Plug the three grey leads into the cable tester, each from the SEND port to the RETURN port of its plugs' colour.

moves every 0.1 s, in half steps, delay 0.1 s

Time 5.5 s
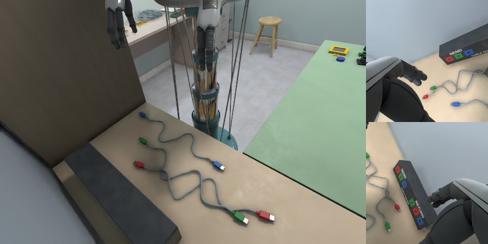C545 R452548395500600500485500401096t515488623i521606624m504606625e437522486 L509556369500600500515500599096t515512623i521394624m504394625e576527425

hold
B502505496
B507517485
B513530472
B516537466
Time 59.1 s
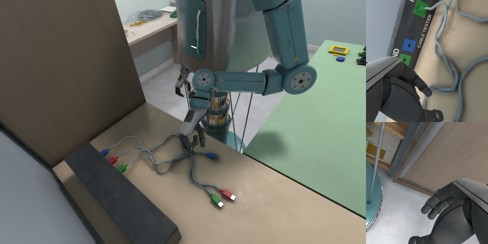C545 R485681502526596513414529457043t515518624i521576625m504576625e528570531 L500626345529591470571500570016t515475624i516431625m506457574e577582377

L536506497500466498500
L526504496500468498500
L518504498500472498500
L510502499498478500500
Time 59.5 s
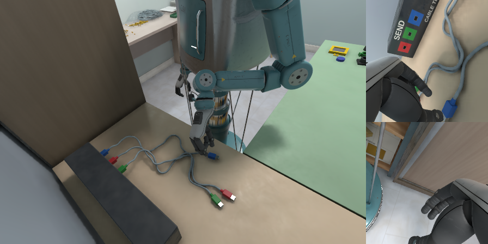C545 R485681502526596513414529457043t515518624i521576625m504576625e528570531 L509627345537590478552500585016t515475624i516431625m506457574e577583384

L504500500498486500500e487506505
L500500500500492500500
hold
hold
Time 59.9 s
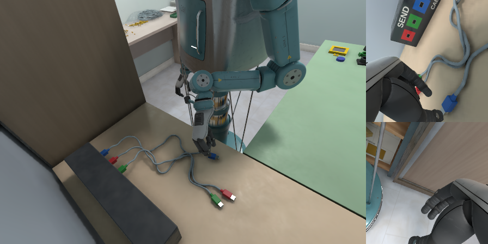C545 R485681502526596513414529457043t515518624i521576625m504576625e528570531 L510627345539590482541500591016t515475624i516431625m506457574e574584386

hold
L500510500
L500522500
L500530500
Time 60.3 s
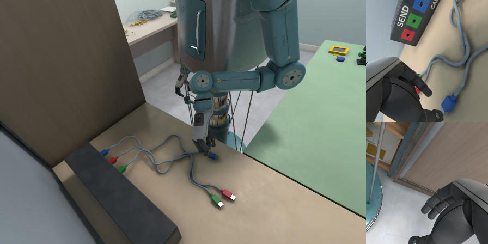C545 R485681502526596513414529457043t515518624i521576625m504576625e528570531 L510628345539590482541500591016t515475624i516431625m506457574e574584386

L500534500
L500530500500500500500e499500492
L500520500e499500484
L500510498e501500488
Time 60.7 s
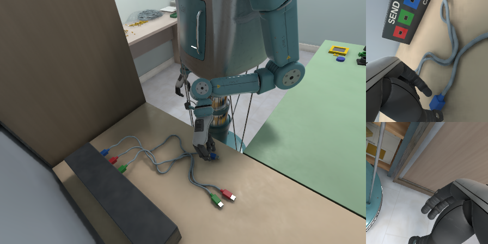C545 R485681502526596513414529457043t515518624i521576625m504576625e528570531 L510635345540590482541500591016t515475624i516431625m506457574e574585386

hold
hold
hold
Lt500494500i499504500
L500500500500500498500
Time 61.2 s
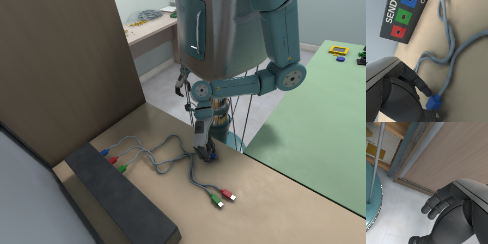C545 R485681502526596513414529457043t515518624i521576625m504576625e528570531 L510636345540590482541500591016t515475624i516431625m506457574e574585384

Lt500494500i500504500
Lt500495500i500505500
L500500502498500498500t500495500
Lt500495500i500505500
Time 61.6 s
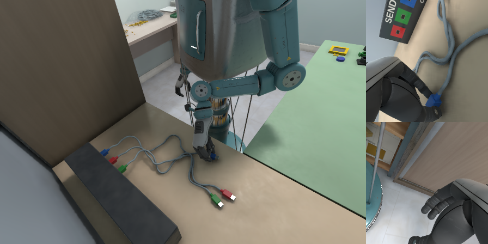C545 R485681502526596513414529457043t515518624i521576625m504576625e528570531 L510636345540590482541500591007t515468625i515436625m506457574e574585384

L498494500500504500500t500493498i501507498
L496488498502510502500t502479491i504522491m500500497
L494482495504520500500t505465482i507534482
L490476495506528501500t505462479i508537479m500500497
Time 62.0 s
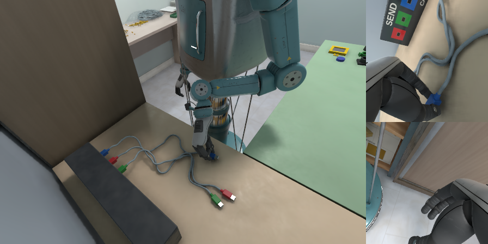C545 R485681502526596513414529457043t515518624i521576625m504576625e528570531 L510635345540590481544500590003t515465624i515439625m506457574e574584384

L487476493506532499500t505462479m500500497
L483480490504534498500i508537479m500500497
L479484488506536497500m500500497
L475486488506536497500m500500497
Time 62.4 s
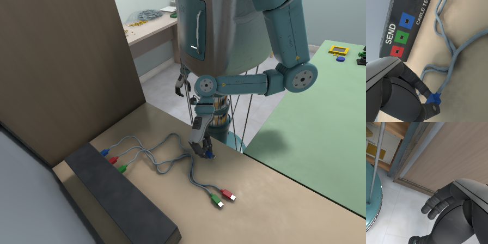C545 R485681502526596513414529457043t515518624i521576625m504576625e528570531 L507630343536590475563496577001t515464624i516439625m506456570e578582377

L471486483507534495500e497488445
L469488483507534495500m500500497e493488443
L468490481505534494500e491488445
L466492481505534494500m500500497
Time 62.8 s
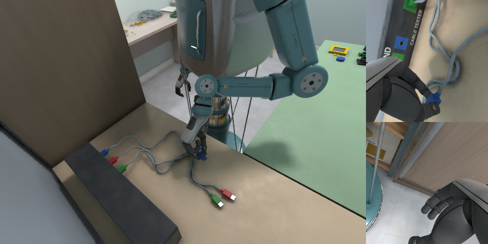C545 R485681502526596513414529457043t515518624i521576625m504576625e528570531 L500627339531590470583489555001t515464624i516439625m506456566e577579363

L464494479504534496500
L462494478504534498500
L462496476502534498500t505463480m500499499
L462498476502534498500
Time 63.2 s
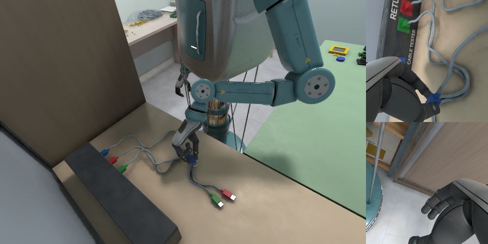C545 R485681502526596513414529457043t515518624i521576625m504576625e528570531 L492626334526590465594486532001t515464624i516439625m506456564e574576352

L462498476502534500500
L460498476502536502500
L460498476501536506500
L462498474501534506500
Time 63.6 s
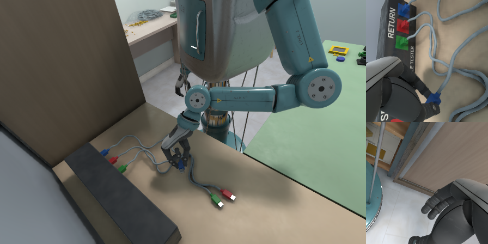C545 R485681502526596513414529457043t515518624i521576625m504576625e528570531 L484625330518590460598485510002t515464624i516439625m506455563e571572345

L464500475501534506500
L464502475501534508500
L466502477503536508500
L468500477503536508500
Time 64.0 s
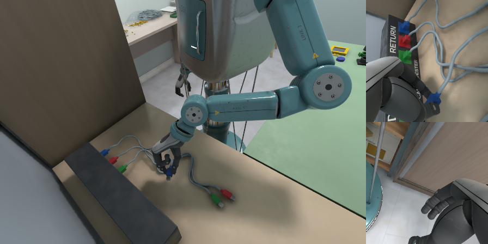C545 R485681502526596513414529457043t515518624i521576625m504576625e528570531 L475626324503591458598490484002t515464624i516439625m506455563e568567336

L470500475503534508500
L472502477503534506500
L474502477505534507500
L478502478506534505500
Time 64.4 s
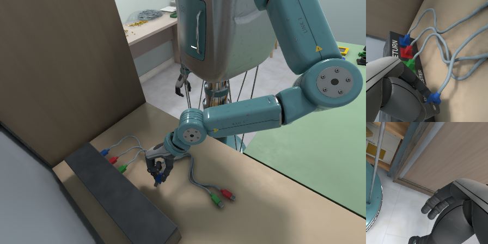C545 R485681502526596513414529457043t515518624i521576625m504576625e528570531 L468626319487592462591496459002t515464624i516439625m506455563e564559328

L482500478504534502500
L484500482502532502500
L487500489502524502500
L492500495502516502500
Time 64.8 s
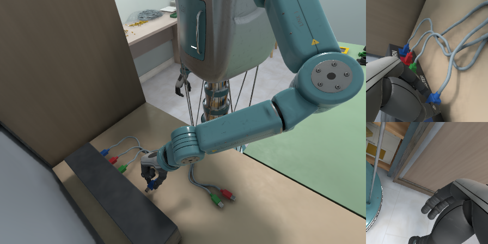C545 R485681502526596513414529457043t515518624i521576625m504576625e528570531 L463626315476592468579499438002t515464624i516439625m506455563e557554323

L496498498
L500500500500504500500
hold
hold
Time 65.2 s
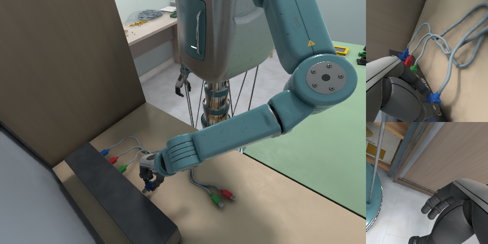C545 R485681502526596513414529457043t515518624i521576625m504576625e528570531 L462626314473592471574500432002t515464624i516439625m506455563e556555323

L500500498504498502500
L499498494506496505500
L499500492504496504500
L497500494
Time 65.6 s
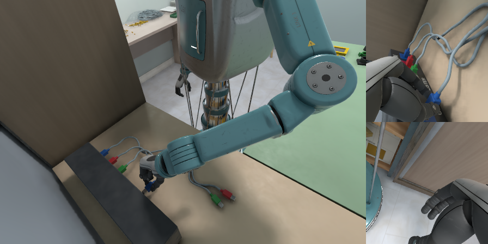C545 R485681502526596513414529457043t515518624i521576625m504576625e528570531 L462626313472592473574503433002t515464624i516439625m506455563e556555323

L494500495
L495498493
L495500491
L497500492
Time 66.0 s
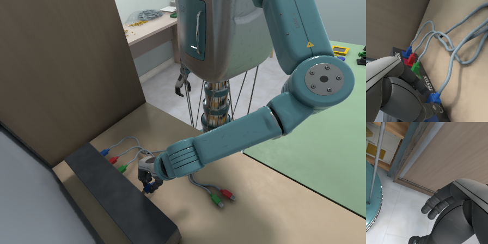C545 R485681502526596513414529457043t515518624i521576625m504576625e528570531 L461626312471592473575504434002t515464624i516439625m506455563e555556324

L497500494
hold
hold
L499500494500502500500
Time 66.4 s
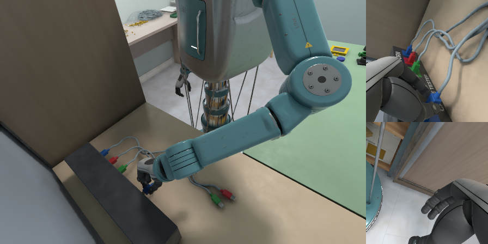C545 R485681502526596513414529457043t515518624i521576625m504576625e528570531 L461626311472592473575504434002t516464624i516439625m506455563e554556324

L497500488
L494500483500502500500
L492498477498504500500
L492500475498506500500
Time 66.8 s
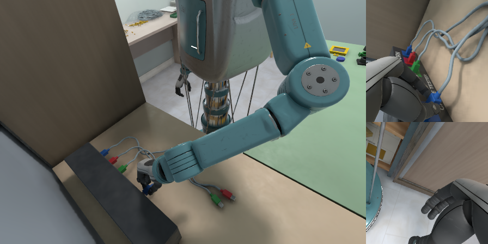C545 R485681503526596513414529457043t515518624i521576625m504576625e528570531 L460626311471592474574504433002t516464624i516439625m506455563e553556324

L491500471498504502500
L487498467498502502500
L487498465498502502500
L491500471
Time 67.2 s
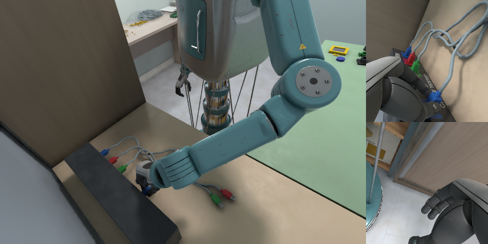C545 R486681503526596513414529457043t515518624i521576625m504576625e528570531 L460626309470592476570504429001t517463623i516438625m506455563e551557324

L494500477496496502500
L497500486496490502500
L498500496496488502500
L500500502496488500500
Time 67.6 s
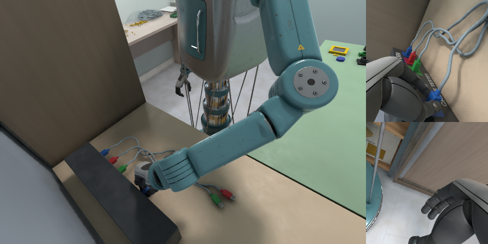C545 R486681503526596513414529457043t515518624i521576625m504576625e528570531 L459626309470592476571504430001t519462623i516437625m506455563e551558324

L499500506498492500500
L499500506
Lt505463479
L500500502500498500500
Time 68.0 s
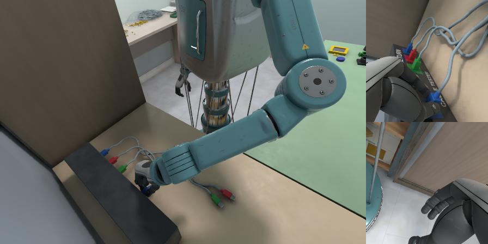C545 R485681502526596513414529457043t515518624i521576625m504576625e528570531 L459626309472592473574503433001t516463624i515438625m506455563e553557324

hold
hold
Lt504471486i506530486
L500500504500500502500t501490497i502511497
Lt500501500i500499500
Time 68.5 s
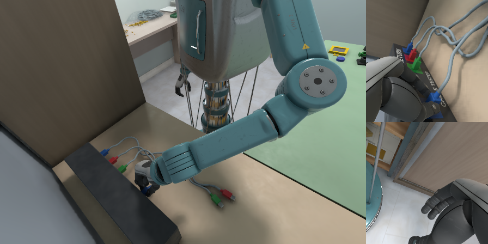C545 R485681502526596513414529457043t515518624i521576625m504576625e528570531 L460626309472592473575503434001t516463624i515438625m506455563e553557324

L500498504t500501500
L504490504500496500500t501501499i500498500
L511478507500490498500t501500499i500498500
L519468510500482498500t500504500i500495500m500500502
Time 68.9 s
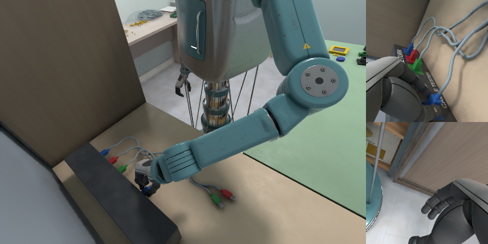C545 R485681502526596513414529457043t515518624i521576625m504576625e528570531 L460625310471592472576504435006t516467624i515436625m506455563e554556324

L527462511500474500500t500506501i500496500m500500504
L533464509500470500500t499505501i500499500m500501504
L537468508500468500500i500502500m500501508e541460492
L540476506500468500500m500502505
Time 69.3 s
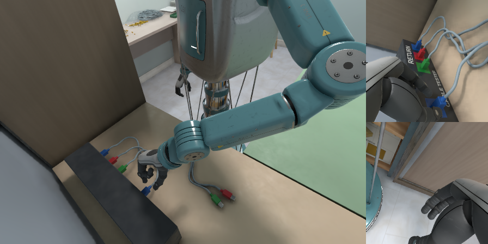C545 R485681502526596513414529457043t515518624i521576625m504576625e528570531 L465618312477592467586503449012t516471624i515432626m506456566e562548321

L544482504498468500500m500500502
L548490500498466500500t500501500m500500502
L549492497500466500500
L551498495500468498500
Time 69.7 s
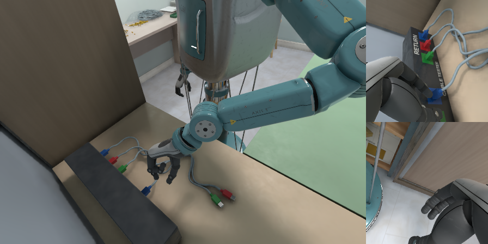C545 R485681502526596513414529457043t515518624i521576625m504576625e528569531 L475614313486591462595502470012t515472625i516434626m506457571e571543322

L551502493498468498500m500500502
L551506493498468500500
L551508493498466500500m500499501
L551512491498466498500e534514527
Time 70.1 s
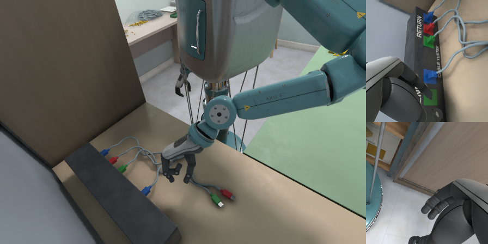C545 R485681502526596513414529457043t515518624i521576625m504576625e528569531 L488614311497591459600502497012t515473625i516434626m506457574e582544327

L549516491498468498500
L547518490498468498500
L545520490498468498500
L541522492498468500500
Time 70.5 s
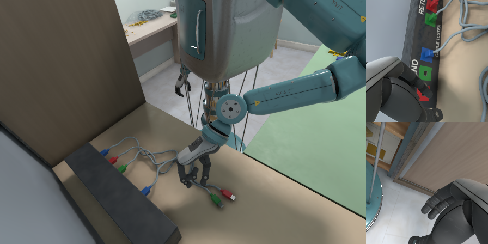C545 R485681502526596513414529457043t515518624i521576625m504576625e528569531 L499617309508591459598501521013t515473625i516434626m506456574e587549334

L535524491498468500500
L531526493500468498500
L525526492500468498500
L517526494498470498500
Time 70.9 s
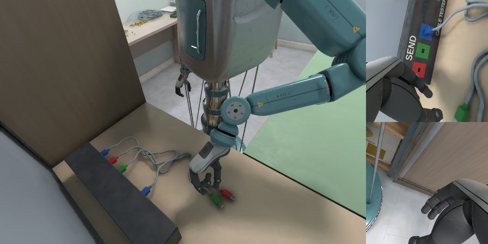C545 R485681502526596513414529457043t515518624i521576625m504576625e528569531 L506622307517591461591501541013t515473625i516434626m506456574e589555341

L510524497498472498500
L506518499500478498500
L504512500500486500500
L502506500500494500500
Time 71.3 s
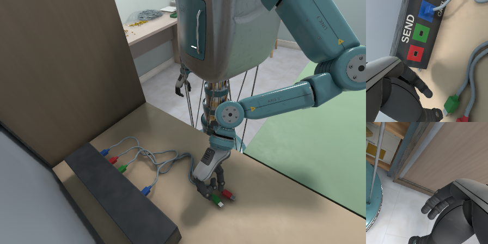C545 R485681502526596513414529457043t515518624i521576625m504576625e528569531 L509627307526590465581500559013t515473625i516434626m506456574e587564347

L500502500
hold
hold
L500510500
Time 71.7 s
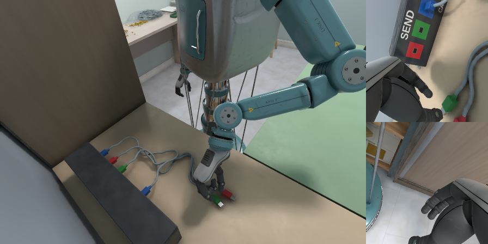C545 R485681502526596513414529457043t515518624i521576625m504576625e528569531 L509627306527590466579500561013t515473625i516434626m506456574e586565348

L500522500
L500530500
L500532500
L500530500
